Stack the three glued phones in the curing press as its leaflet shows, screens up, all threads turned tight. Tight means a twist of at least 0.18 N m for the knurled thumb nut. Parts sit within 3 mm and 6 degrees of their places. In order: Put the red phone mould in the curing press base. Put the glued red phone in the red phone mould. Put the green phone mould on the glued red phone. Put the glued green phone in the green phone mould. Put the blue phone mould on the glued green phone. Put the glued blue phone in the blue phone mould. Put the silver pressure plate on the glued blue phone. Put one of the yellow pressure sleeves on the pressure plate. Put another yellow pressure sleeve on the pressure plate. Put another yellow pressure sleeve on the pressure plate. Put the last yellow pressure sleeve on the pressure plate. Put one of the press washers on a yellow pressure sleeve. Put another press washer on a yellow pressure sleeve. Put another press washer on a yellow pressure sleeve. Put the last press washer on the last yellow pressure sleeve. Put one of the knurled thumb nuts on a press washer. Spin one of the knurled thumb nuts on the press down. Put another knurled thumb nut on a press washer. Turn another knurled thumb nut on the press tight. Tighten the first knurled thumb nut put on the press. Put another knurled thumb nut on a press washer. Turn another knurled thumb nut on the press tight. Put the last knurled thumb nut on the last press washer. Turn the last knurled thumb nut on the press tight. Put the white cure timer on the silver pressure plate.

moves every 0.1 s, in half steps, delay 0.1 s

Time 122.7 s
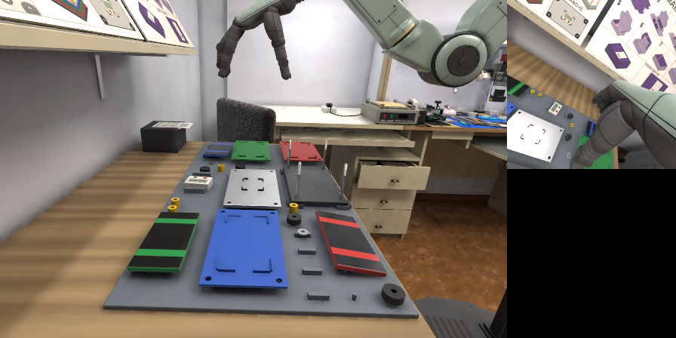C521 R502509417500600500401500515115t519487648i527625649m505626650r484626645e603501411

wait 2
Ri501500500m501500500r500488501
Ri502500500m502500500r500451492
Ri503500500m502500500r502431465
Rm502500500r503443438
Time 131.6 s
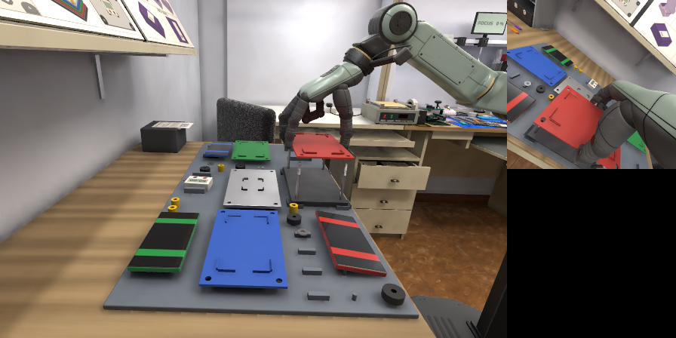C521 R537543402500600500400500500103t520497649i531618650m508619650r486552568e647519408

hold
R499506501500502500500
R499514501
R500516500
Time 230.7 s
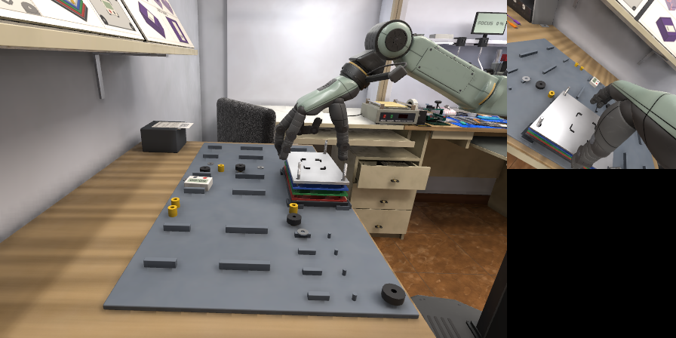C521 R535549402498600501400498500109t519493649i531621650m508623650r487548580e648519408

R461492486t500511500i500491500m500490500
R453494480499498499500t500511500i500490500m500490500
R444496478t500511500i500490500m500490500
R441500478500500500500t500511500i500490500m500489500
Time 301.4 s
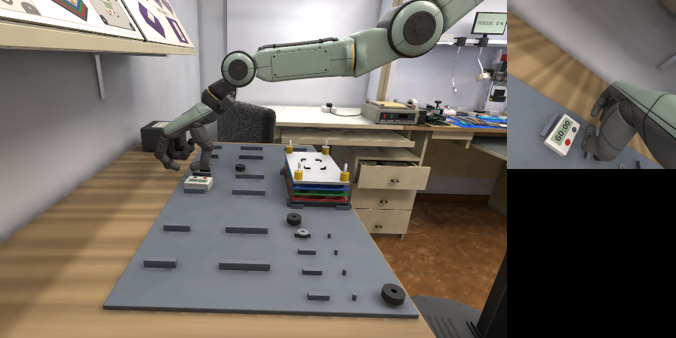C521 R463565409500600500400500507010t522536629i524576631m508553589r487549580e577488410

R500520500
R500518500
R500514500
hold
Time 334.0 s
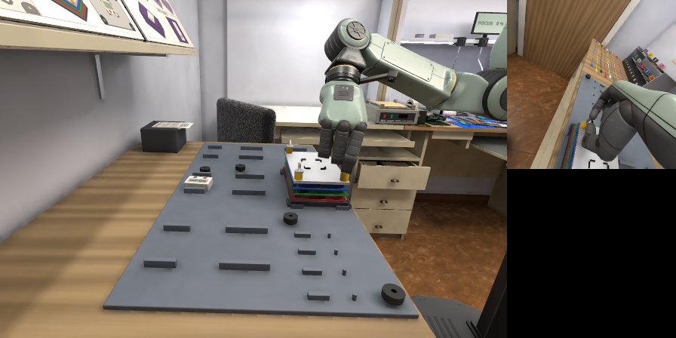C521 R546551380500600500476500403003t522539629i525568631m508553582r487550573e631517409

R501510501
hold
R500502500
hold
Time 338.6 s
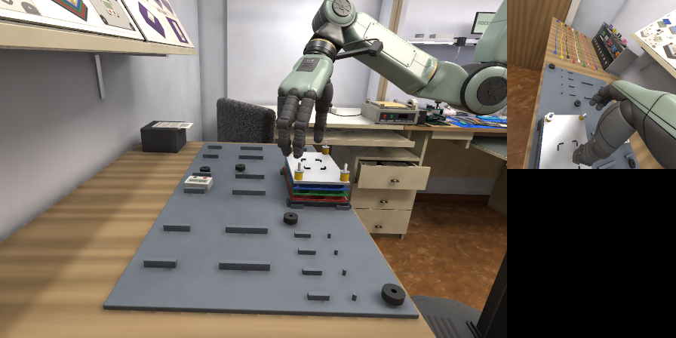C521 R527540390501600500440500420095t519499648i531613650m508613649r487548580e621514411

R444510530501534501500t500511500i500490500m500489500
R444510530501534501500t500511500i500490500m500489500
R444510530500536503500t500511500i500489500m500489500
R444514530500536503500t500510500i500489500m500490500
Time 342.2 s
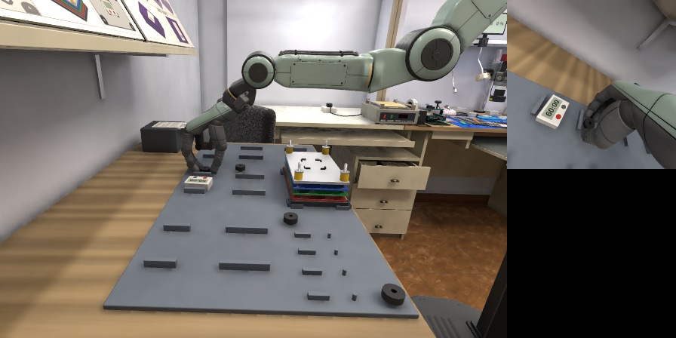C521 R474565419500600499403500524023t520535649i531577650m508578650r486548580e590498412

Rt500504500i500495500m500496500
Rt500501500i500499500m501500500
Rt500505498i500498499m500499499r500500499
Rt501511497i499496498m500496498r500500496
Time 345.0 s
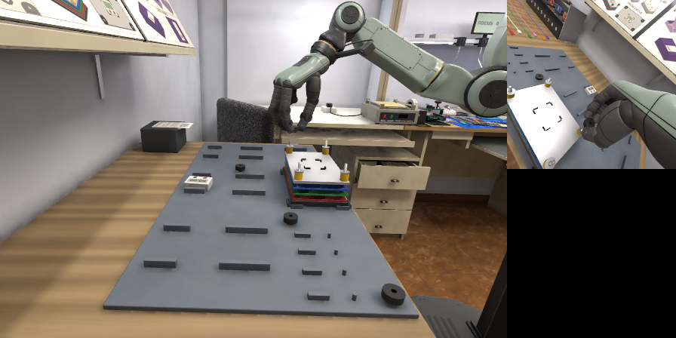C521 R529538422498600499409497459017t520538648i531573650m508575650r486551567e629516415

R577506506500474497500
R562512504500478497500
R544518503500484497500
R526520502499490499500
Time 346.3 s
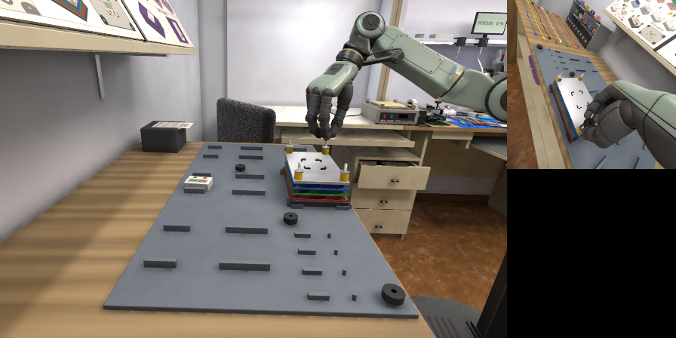C521 R548543423499600498419498441017t520538648i531573650m508575650r486551567e642518412

R500510500
R501510501499500501500
R501510501
R500510500
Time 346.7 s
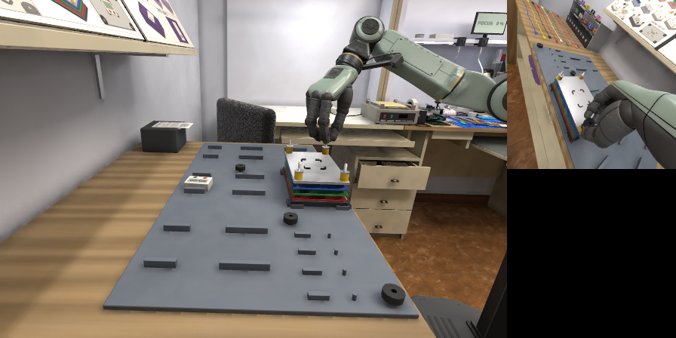C521 R548545423499600498419498441017t521538649i531573650m508574649r486552567e642518412

R500508500
R500508500
R500506500
hold
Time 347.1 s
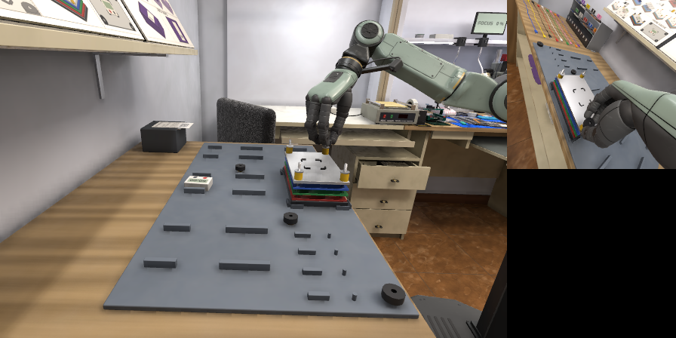C521 R548547423499600498419497441017t521538648i531574650m508574649r486552567e643518412

hold
R500502500500516500500t500512497m500495498
R501502499500534500500
R501500499501550501500
R501502499500562500500
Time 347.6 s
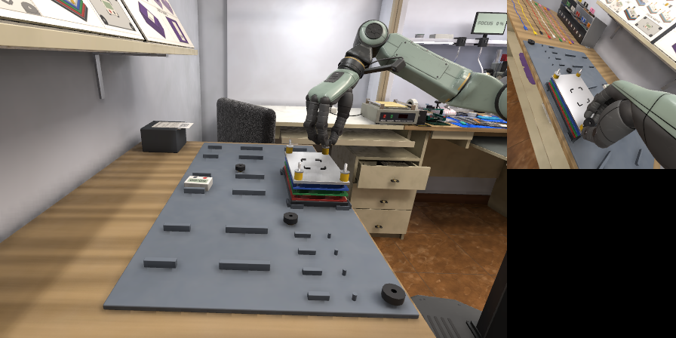C521 R548547423499600498415498448017t520538648i531573650m508574649r486552567e647518410

R499502499500566500500
R499502499501564501500
R500502500501562501500
R500502500500560500500
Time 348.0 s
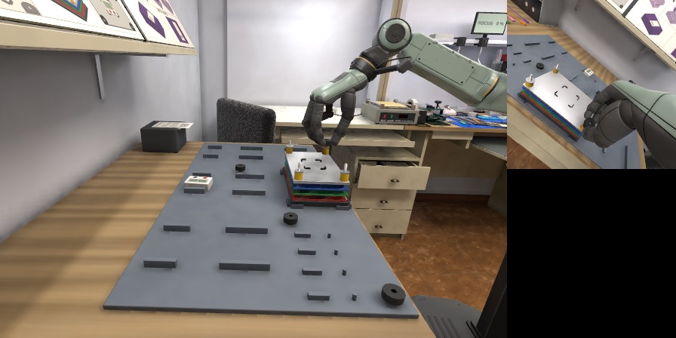C521 R548547423498600499400498497017t519538648i531573649m508575649r486552567e657518406

R499500499500550500500t502507498i499497499m500496498
R499500501501526501500t500501500i500499500m500499500
Rt500499500i500501500m500501500
hold
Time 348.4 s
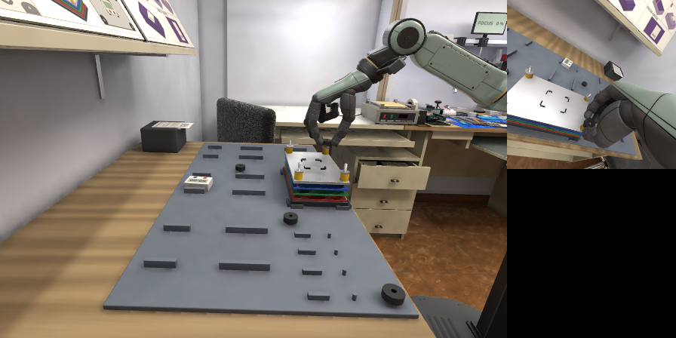C521 R548547423497600500405498531018t519537649i531573650m508575649r486552567e660518407

R500502500t500500499i500501500m500501500
Rt500499500i500501500m500501500
Rt500496500i500505500m500504500
Rt500491500i500508500m500508500r500498505
Rt501493500m500506500r500499506
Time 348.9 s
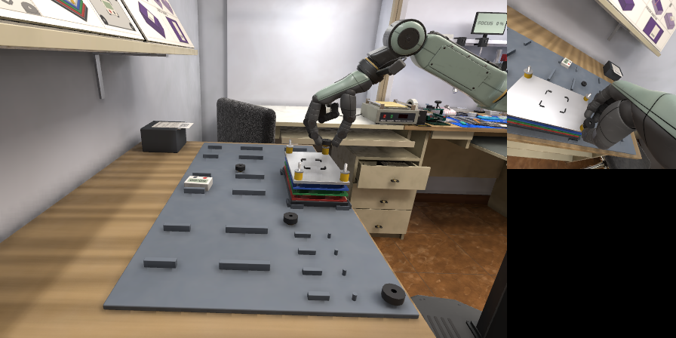C521 R548547423497600500405497531023t519535649i531576650m508578649r486552567e660518407

Rr500499506
Ri500502500r500499506
Rr500498505
R500500500500496500500r500498504
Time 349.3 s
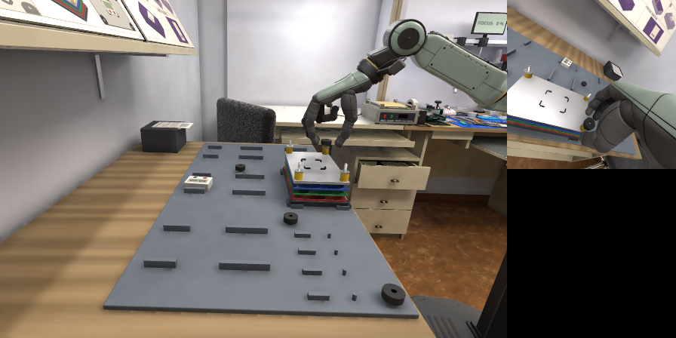C521 R548547423497600500405497531036t520528648i531583650m508584649r486550575e660518407

R500500500500480500500
R500500500500464500500t500501500r500500502
R501500501500452500500
R501500501499446499500
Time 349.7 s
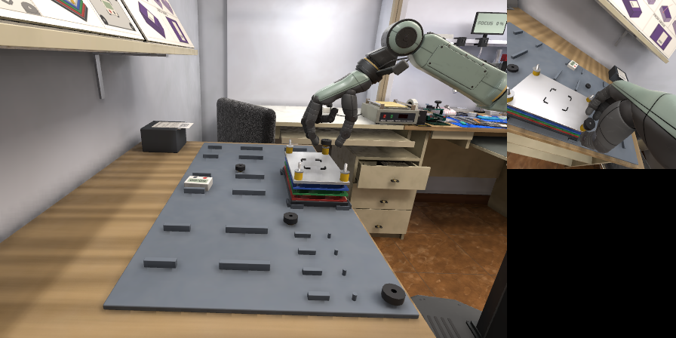C521 R548547423497600500402497521037t520528649i531584650m508584649r487548579e659518406

R499498501499442499500
R499500501500436500500
R499500501500432500500
R500500503499424499500
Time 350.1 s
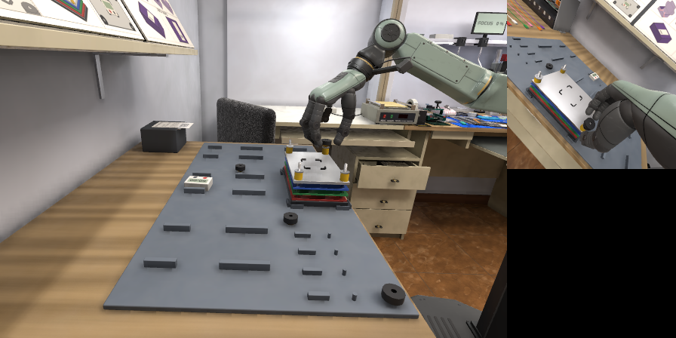C521 R548547423498600499404498472036t520529649i531584650m508584649r486549580e652519407

R500500503499418499500
R497500503500414500500
R499500501501416499500
R499502499501442496500
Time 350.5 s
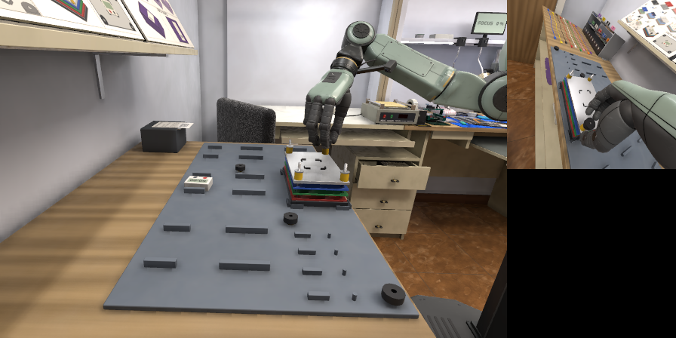C521 R548547423498600498438497422036t520529649i531584650m508584649r486549580e637517415

R496504496503478497500
R497504494504496498500
hold
hold
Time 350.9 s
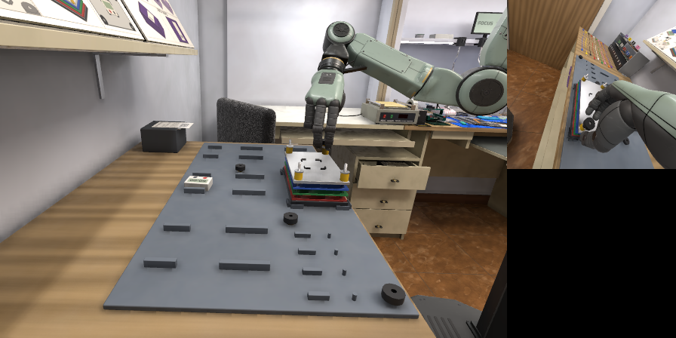C521 R547548423499600499460499408036t520529649i531584650m508584649r486549580e629516418

hold
R506500479
R513500457
R505500450
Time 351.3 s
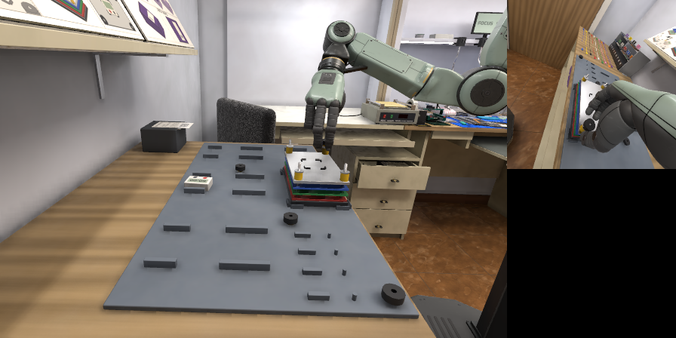C521 R547548421500600500460500408036t520529649i531584650m508584649r486549580e630516417

R490502455
R469502468t499507499
R454502487t497507499
R454500514t495505499
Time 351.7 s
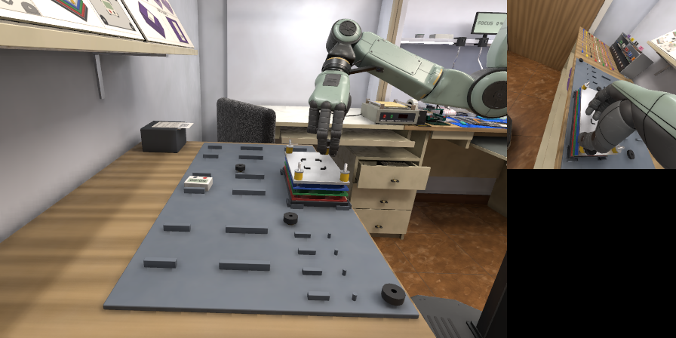C521 R546548412500600500460501409039t524526649i531584650m508584649r486549580e631516415

R469500536t493500500
R493500546
R516502545t496494501
R533502529t499493501
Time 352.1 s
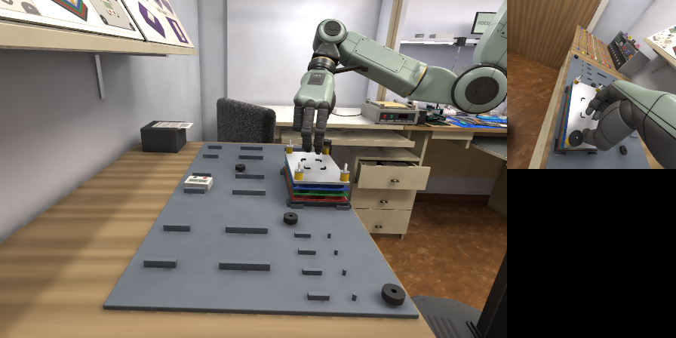C521 R540548416500600500460500408030t519535647i531584650m508584649r486549580e624515418

R541500509t501493501
R536500487t504495501
R527502471t506498501
R510502460t507502500
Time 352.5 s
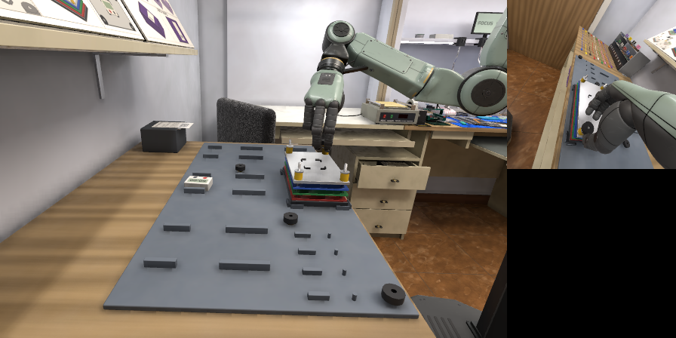C521 R547548420500600500460500408040t513525649i531584650m508584649r486549580e630516417

R491502456t507506500
R469500468t504509499
R456500486t500510499
R455500513t496508499
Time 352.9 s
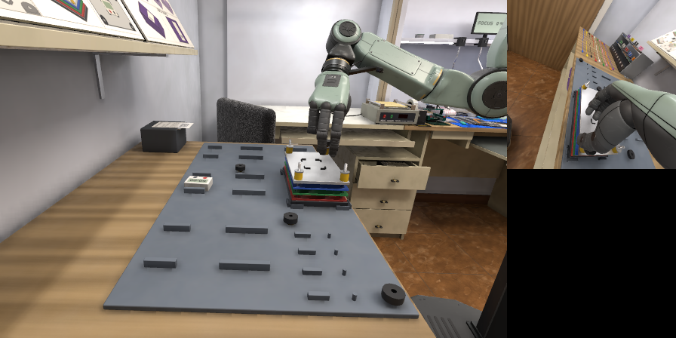C521 R547548413500600500460500408043t523522650i531584650m508584649r486549580e631516415

R467500535t493503499
R490502546t492498500
R516502545t494494501
R533502529t497490502
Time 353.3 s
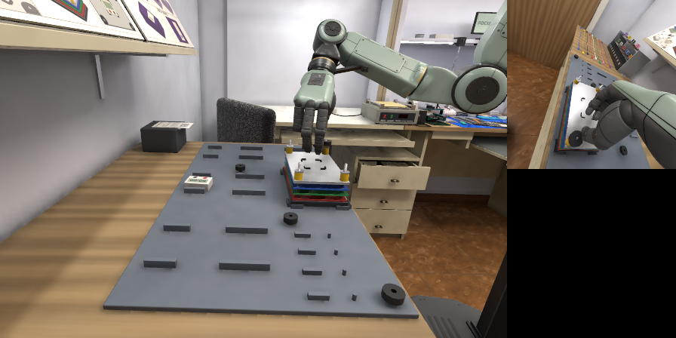C521 R540548417500600500460500408027t520538647i531584650m508584649r486549580e624515418

R541502511t500490502
R541502489t504492501
R532500469t506496501
R511500459t507500500
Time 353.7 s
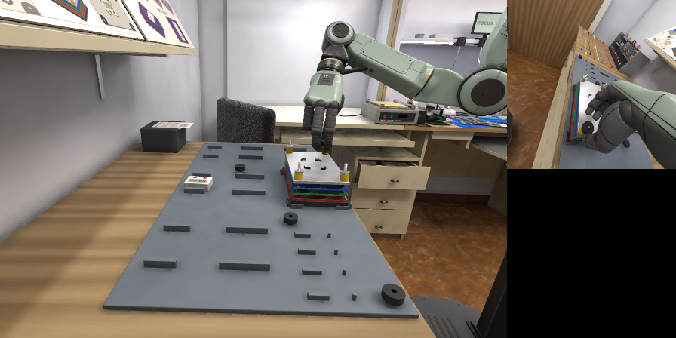C521 R547548420500600500460500408040t513525649i531584650m508584649r486549580e630516417

R490502458t506504500
R468502467t504507500
R454500485t500509499
R455500513t496509499
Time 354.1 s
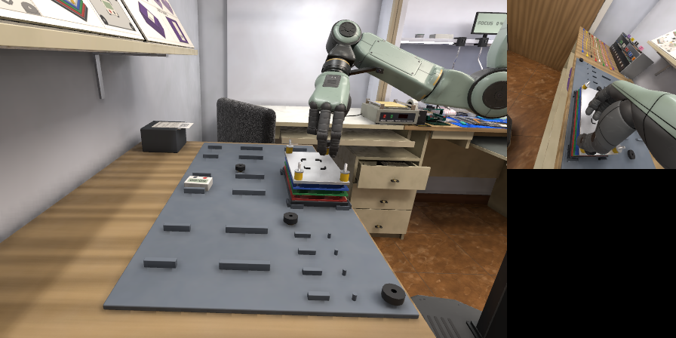C521 R546548412500600500460501408043t525522649i531584650m508584649r486549580e631516415

R464500538t492504499
R490502548t492498500
R516502548t494494501
R538502536t497492501
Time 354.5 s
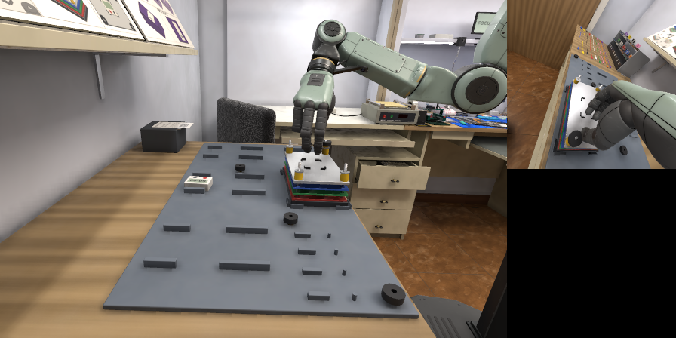C521 R539548415500600500460500408029t521536647i531584650m508584649r486549580e624515418

R546500524t500491502
R531500510
R511500502t503497501
Rt503501500
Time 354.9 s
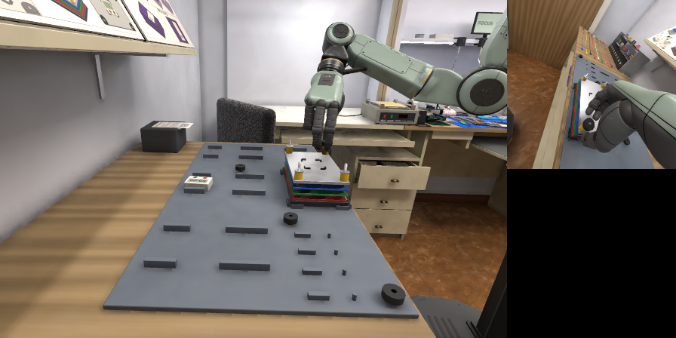C521 R547548422500600500460500408037t516528649i531584650m508584649r486549580e629516418

hold
hold
hold
R498482496500502500500
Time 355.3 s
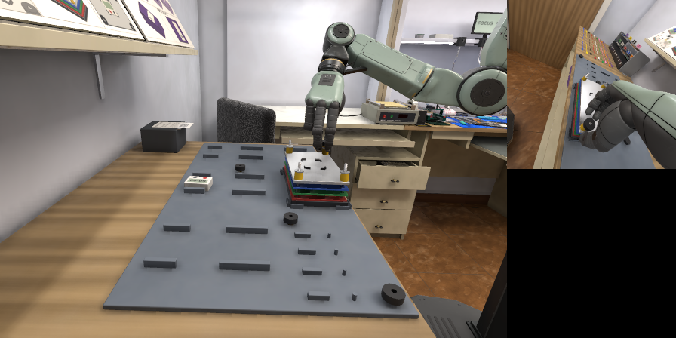C521 R547548423500600500460500408037t519528649i531584650m508584649r486549580e629516418

R494462489500504500500t500502499i499499500m500499500
R485452467500508500500t500505499r500500499
R474454443499514499500t500501500r500500499
R466468422499520499500t500502500i500499500
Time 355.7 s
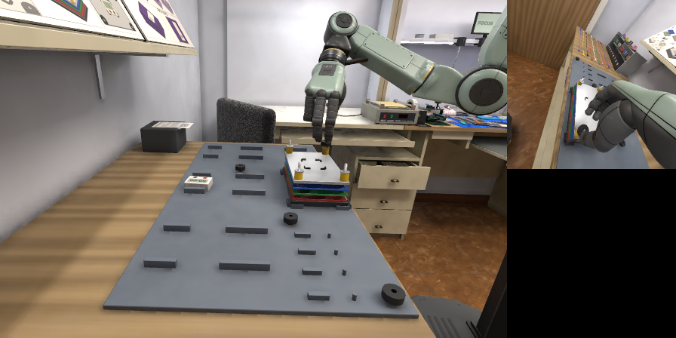C521 R545541419500600500457500410034t520530648i530583650m508583649r486549580e628516418

R460482408500522500500t500498500r500500501
R460496402500524500500t500499500r500500501
R460506402499526501500
R459516404499524501500
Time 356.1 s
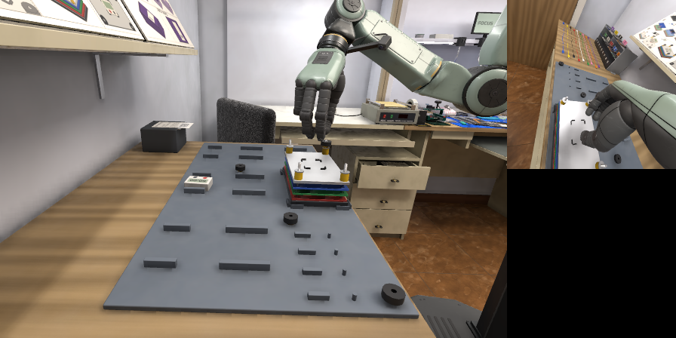C521 R537537400501600501442501418034t519530648i530582650m508583649r486549580e626516413

R459522404500524503500
R459530407500524503500
R462538409497524503500
R466546419497520503500
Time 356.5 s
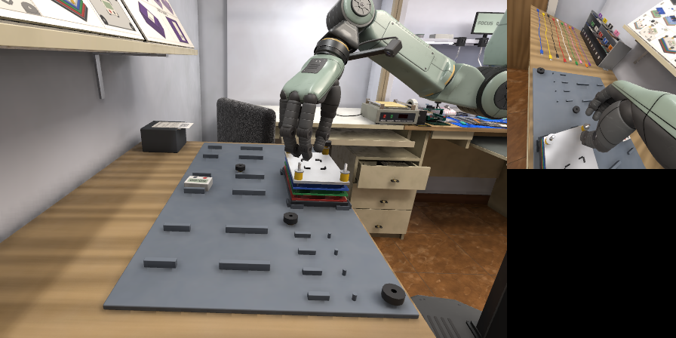C521 R528541379501600501428502430034t519530648i530582650m508583649r486549580e625515407

R471550434500516503500
R482548458500512503500
R491542478
R497526492499502501500
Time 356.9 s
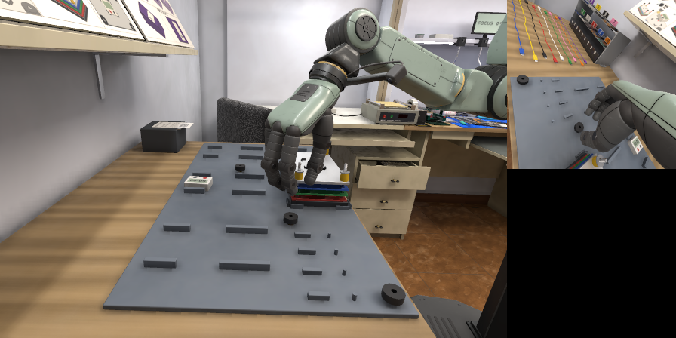C521 R522550364501600500420501439034t519530648i530582650m508583649r486549580e624515403

hold
hold
R496516504
R490532507
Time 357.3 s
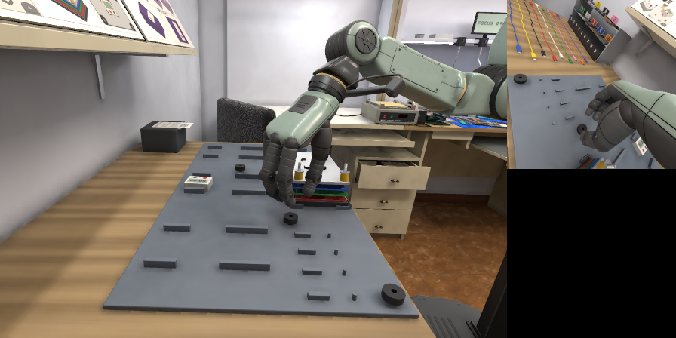C521 R522554363500600500419500441034t519530648i530582650m508583649r486549580e625515403

R492534506
R497530503
R500526500
R501524499
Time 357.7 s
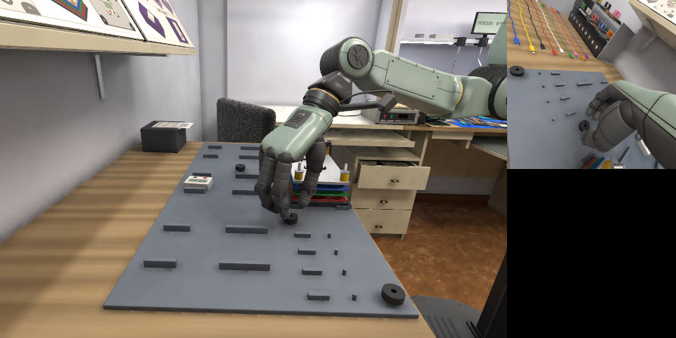C521 R520561363500600500420500441034t519530648i530582650m508583649r486549580e625515403

R501518499
R501514501
hold
R500502500
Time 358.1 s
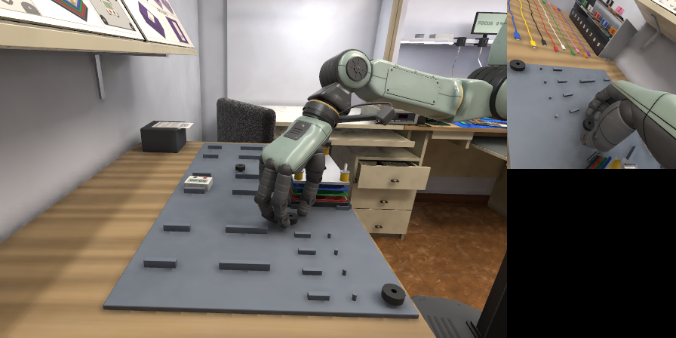C521 R520565363500600500420500441034t519530648i530582650m508583649r486549580e626515403

Rt500501500i500499500m500499500
Rt500504500i500496500m500496500
hold
Rt500504500i500496500m500496500
Rt500503500i500496500m500496500
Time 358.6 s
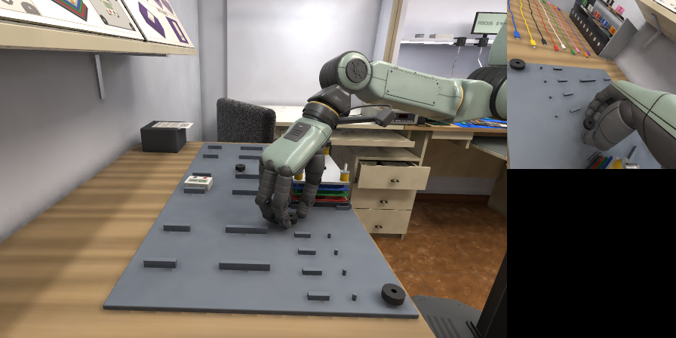C521 R520566363500600500419500441028t520533648i530579650m508580649r486549580e626515403

Rt500503500i500496500m500496500
Rt500503500i500496500m500496500
Rt500504500i500495500m500496500
Rt500499500i500501500m500496500
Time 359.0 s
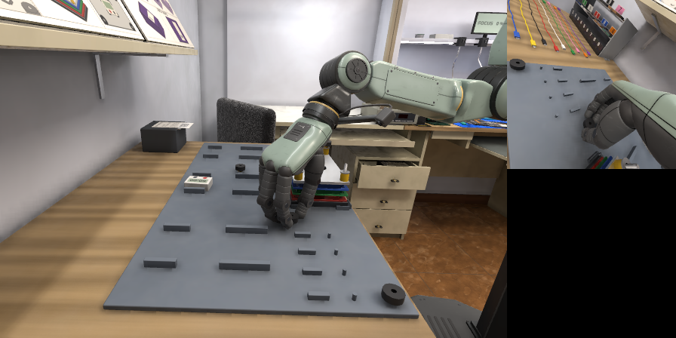C521 R520566363500600500419500441020t520536649i531575650m508575649r486549580e626515403

Rm500499500
Rt500506499i500497499m500499499r500500499
Rt501511498i499494499m500498499r500500496
Rt500507498i500496499m500499499
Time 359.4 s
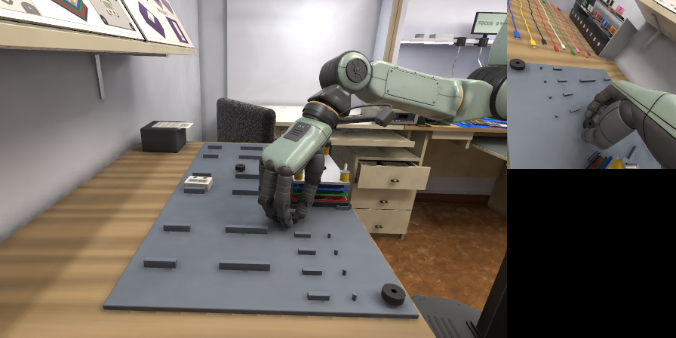C521 R520566363500600500419500441020t520535649i531575650m508573650r486549580e626515403

Rt500507498i499496499m500497499r500500496
Rt500507498i499495499r500500497
Rt501508498r500500497
Rr500501497
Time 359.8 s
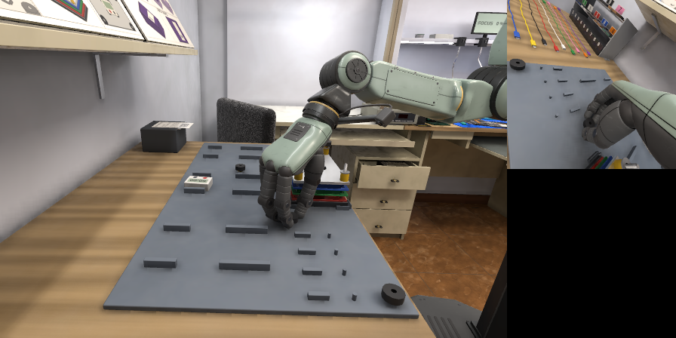C521 R520566363500600500419500441018t519537648i531574650m508573650r486549575e626515403

Rr500501497
Rr500501497
hold
Ri499494498r500501497
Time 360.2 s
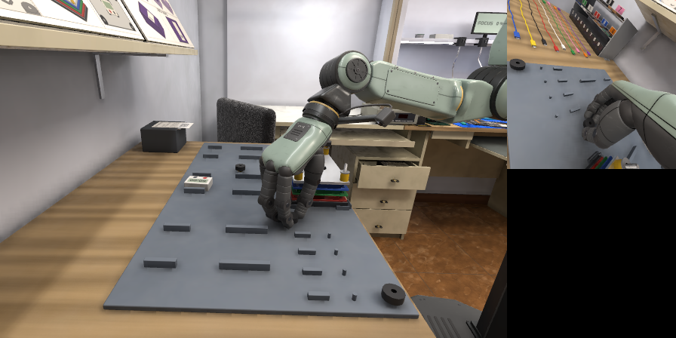C521 R520566363500600500419500441017t519537648i531574650m508573650r486550571e626515403

hold
hold
R500496500
R500484500e503484500
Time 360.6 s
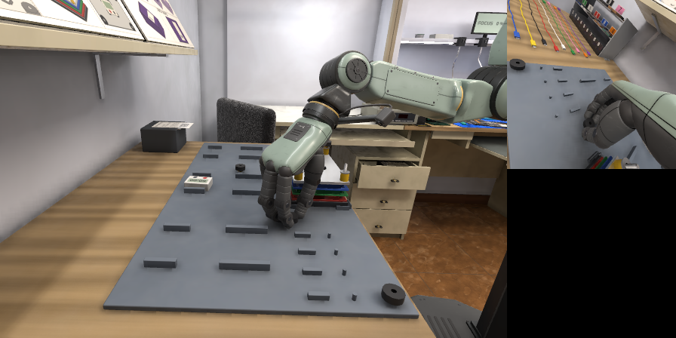C521 R520566363500600500419500441017t519537648i531574650m508573650r486551568e626515403

R500468500t501509498m500496498r500501499e503466500
R500454500e501458501
R501448501e500460500
R500454500t501510498e500460500
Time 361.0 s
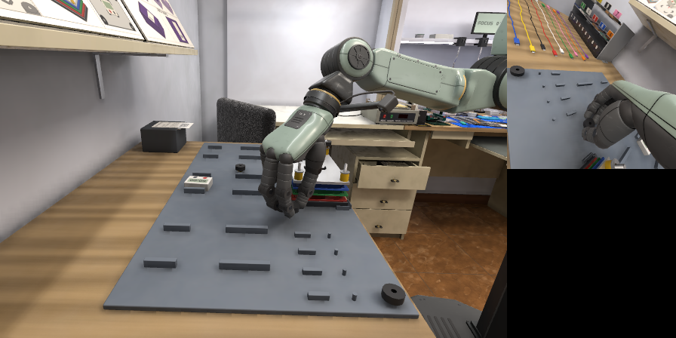C521 R520559363500600500419500441017t519537648i531573650m508573649r486552567e626509403

R500460500e500460500
R500462500e500460500
R500464500e501460501
R500474500e503460500
